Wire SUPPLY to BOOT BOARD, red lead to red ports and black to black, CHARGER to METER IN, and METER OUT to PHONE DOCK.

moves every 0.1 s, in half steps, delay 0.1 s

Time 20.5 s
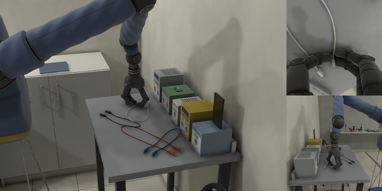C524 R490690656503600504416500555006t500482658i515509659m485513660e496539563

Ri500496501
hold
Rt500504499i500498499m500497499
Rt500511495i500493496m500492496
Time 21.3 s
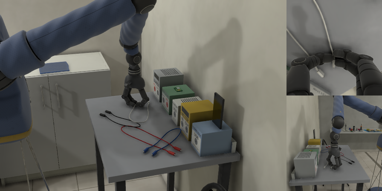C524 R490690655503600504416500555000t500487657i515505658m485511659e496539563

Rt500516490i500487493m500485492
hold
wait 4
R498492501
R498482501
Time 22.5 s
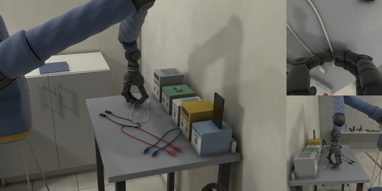C524 R490685655504600506417500556000t500487658i515505659m485511660e495536560

R474404505510514491500i500494497e477444463
R471398502512516490500e475442455
R468396503512516492500e473442456
R462396506513514494500t500511494i500492496m500490495e472444458
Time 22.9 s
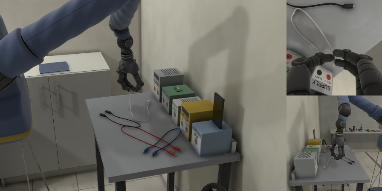C524 R485666656512599513424501565000t500486658i515505660m485511661e490524553

R460396507513514494500t500513493i500490495m500489494e470446460
R456398506512516497500t500514492i500489494m500487493e467448463
R452400505512514499500t500516490i500487492m500486492e465452464
R450402506510514499500t500518488i500486491m500484491e465454464
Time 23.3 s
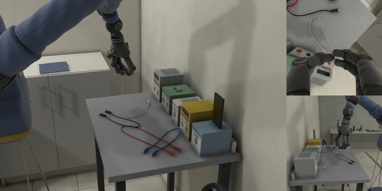C524 R477644657517596521432497573000t500486659i515505660m485511660e482511544

R448404506510514499500t500519488e466456466
R444406507511512501500i500486491m500483490e464458466
R441406504511512501500e464458466
R436410501511514503500i500485491e464460466
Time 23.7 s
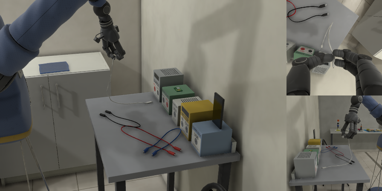C524 R466624658520594527439491579000t500487659i515505660m485511661e474500537

R427418499510516506500e465464470
R422426495507514509500e466468474
R426440494505512509500e471474479
R434452495504512507500
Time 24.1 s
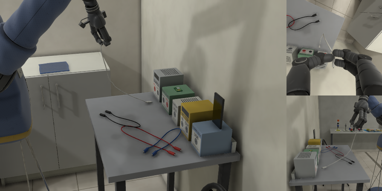C524 R452606657521593531448483584000t500487659i515504660m485511660e465491531

R449466495504508505500
R464476498502504506500
R482488501501502504500
Rt500517488i500486491m500484491
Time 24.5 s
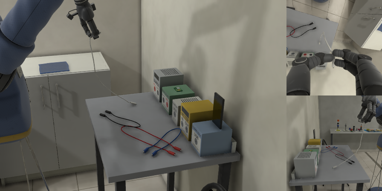C524 R441598656519593533455479586000t500487659i515504660m485511660e461487529

Rt500514491i500489494m500487493
Rt500511494i500492496m500490495
Rt500509495i500493497m500491496
Ri500493496
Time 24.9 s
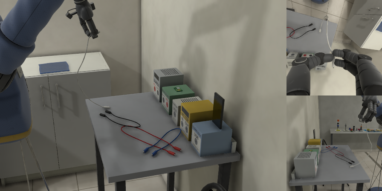C524 R440598656518593533455478587000t500486659i515504660m485511661e461487528

Rt500510494
R498498501
R501500502
R511506509498502501500
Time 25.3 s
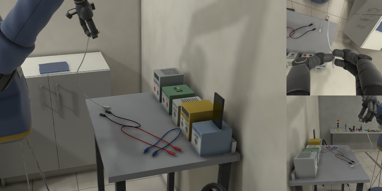C524 R440598656518593533455478587000t500486659i515505661m485511661e461487528

R526512520498504501500
R546522533498508501500e520518528
R563532541499510502500e525524537
R573544546499512502500e531530545
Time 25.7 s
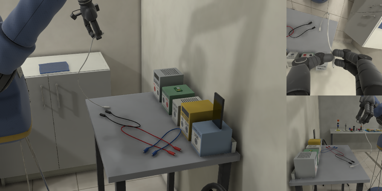C524 R446601660518593531458479588000t500486659i515505661m485511661e463490532

R575554548497512503500t500512493i500491495m500489494e537538552
R568568543497510503500t500514492i500489494m500487493e541546557
R558582538497508503500t500515490i500488492m500486492e541550557
R546594531494506502500t500517489i500487491m500485491e541554559
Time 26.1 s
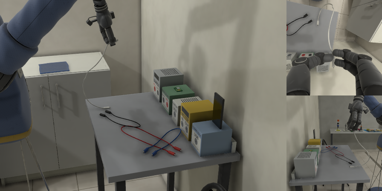C524 R462613669517595527466480592000t500486659i515505661m485511661e470497544

R538600525495506504500t500519487i500485490m500483490e541560559
R531604523495504504500m500483489e540562555
R528604519493504504500e538564556
R521608515491504505500e536568556
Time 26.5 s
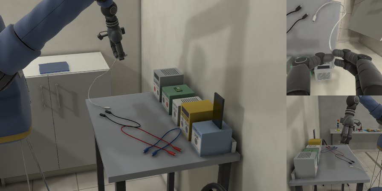C524 R472634675515596522470483594000t500487659i515504660m485510661e478508556

R515608510490502507500t500519487e534568555
R508610506490502507500e530570556
R503606503488502508500e526570555
R499596502488500508500e522566550
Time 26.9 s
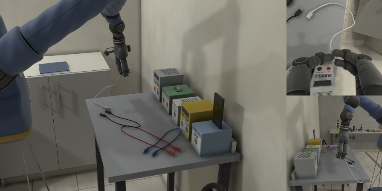C524 R476657677510598514473489596000t500487659i515504660m485510661e485522568

R499580502490500507500e516556543
R498558501493500504500
R496538501495500504500t500517489i500488492m500485491
R498516501t500513491i500490494m500488493
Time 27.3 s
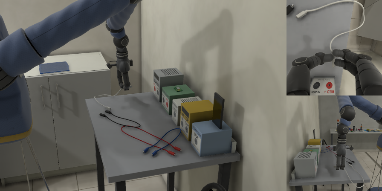C524 R476676677505600507474495596000t500487659i515504660m485510661e488534578

R498504501t500510494i500493496m500491495
hold
hold
hold
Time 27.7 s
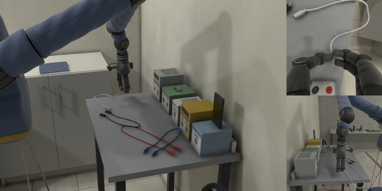C524 R476678677504600505474496596000t500486659i515504660m485511661e489536579

hold
R497500497500506500500
R497504490499516502500
R498508484499526502500
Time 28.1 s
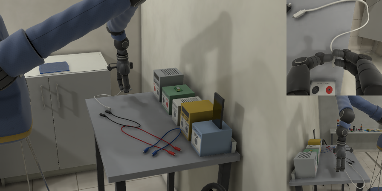C524 R476678677504600505475496597000t500486659i515504660m485511661e489536579

R497510482499534502500e512518490
R494512479497540503500t500511493i500492495m500490494
R494514477497544503500t500513492i500490494m500488493
R495516474497544503500t500515491i500489494m500487493
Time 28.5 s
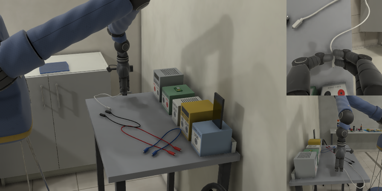C524 R476681672503600503499497600000t500486659i515504660m485511661e491539576

R496518476497542505500t500516489i500488492m500485491e517530487
R497524480497534503500t500518488i500486491m500484490
R496528487496524501500t500520486i500485490m500483489
R496524495498512501500t500518488i500486492m500484491
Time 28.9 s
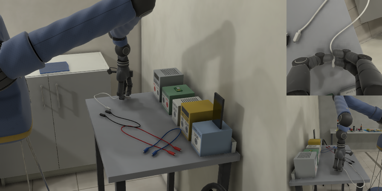C524 R475685667501600501529499596000t500487659i515504660m485510661e495545573

R498516501t500515490i500489493m500486492
R498508501t500512493i500492495m500489494
Rt500510494i500493496m500491495
hold
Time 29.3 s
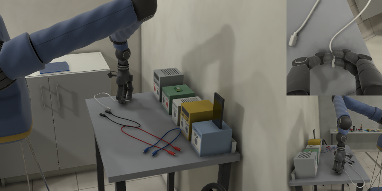C524 R475689666500600500534500594000t500486659i515504660m485510661e496549574

hold
hold
Rt500508495i500496497m500493496
R496496501t500499498i500506499m500502498
Rt500491501i500516500m500510499
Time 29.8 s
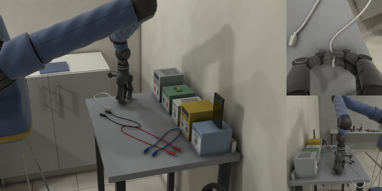C524 R475689666500600500534500594000t500486659i515505660m485511661e496549574

R498494499t500489500i500517500m500512499
R501484489501500496500t500490500i500514501m500510500
R505472474504500493500t500496499i500506500
R510466447510500485500m500502500e505466436
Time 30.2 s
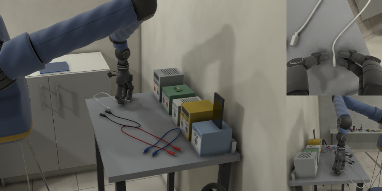C524 R475688665501600500534499594023t500476659i515522660m485522660e496547573

R516468423513496480500e507460413
R520474407512480476500e505460405
R523480404508462475500e501464406
R520484414501448475500
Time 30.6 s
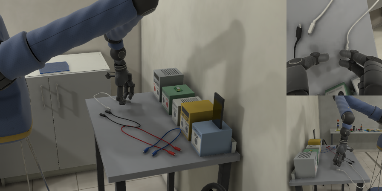C524 R479682651514598509527487595026t500475658i515523660m485524660e497539556

R517486425496442476500
R515490434490438478500
R514492438486436481500e496482439
R513492442484436481500e494484441
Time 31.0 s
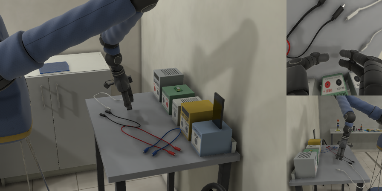C524 R484679634526595517484487598026t500475658i515523660m485524660e497533539

R514492444484436481500e492488442
R510494447483436482500e507516428
R510494447481436483500e514536417
R513494449479436483500
